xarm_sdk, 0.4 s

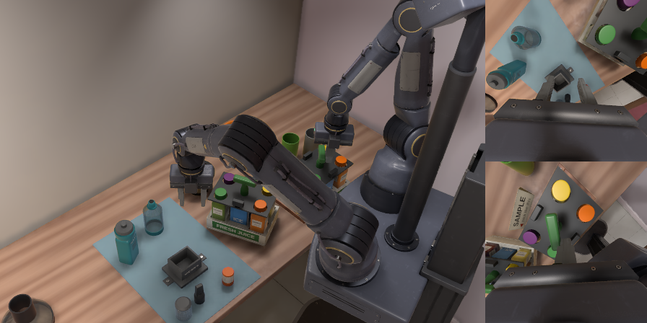R 268 -185 950, 0 -1 -100, -88 -47 0, 0. L 500 196 960, 0 0 -100, -84 -54 0, 46. Base. Camera -133 1028 2092, 37 -63 -68, -85 -53 4
right.set_servo_cartesian([267.9, -184.9, 949.9, -180.0, -0.5, -62.0])
right.set_gripper_position(0)
left.set_servo_cartesian([499.6, 196.3, 960.4, -180.0, -0.2, -57.5])
left.set_gripper_position(357)
base.move(0.0, 0.0, 0.0)

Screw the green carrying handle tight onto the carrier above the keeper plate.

right.set_servo_cartesian([281.1, -191.8, 972.8, -179.9, -0.4, -62.0])
left.set_servo_cartesian([499.2, 196.1, 960.7, -179.9, -0.2, -57.5])
base.move(0.0, 0.1, 0.0)
